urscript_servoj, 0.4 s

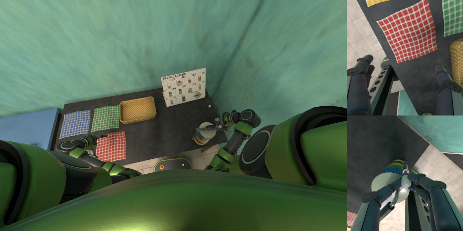R joints 42 -15 128 42 -106 108, 332 -348 290, 0 0 -100, -70 -71 0, 10, tips 0 -14 144, 12 14 146, -12 11 146. L joints 61 -10 114 40 -95 105, 298 471 229, 0 0 -100, 94 -35 0, 126, tips 0 75 145, 12 -74 147, -12 -74 147. Torso joints 843. Base. Camera 93 -7 1027, 43 -5 -90, -11 -99 0
servoj([0.7253, -0.2630, 2.2403, 0.7330, -1.8465, 1.8811]) # right
rq_move(236) # right
set_thumb([0.000, -0.014, 0.144]) # right
set_index([0.012, 0.014, 0.146]) # right
set_middle([-0.012, 0.011, 0.146]) # right
servoj([1.0699, -0.1758, 1.9833, 0.6941, -1.6578, 1.8355]) # left
rq_move(0) # left
set_thumb([0.000, 0.075, 0.145]) # left
set_index([0.012, -0.074, 0.147]) # left
set_middle([-0.012, -0.074, 0.147]) # left
set_torso([0.843])
set_base([0.000, 0.000, 0.0000])

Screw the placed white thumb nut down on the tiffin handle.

servoj([0.7038, -0.3249, 2.2903, 0.6324, -1.6288, 2.1280]) # right
rq_move(255) # right
set_thumb([0.000, -0.005, 0.140]) # right
set_index([0.012, 0.003, 0.142]) # right
set_middle([-0.012, 0.003, 0.142]) # right
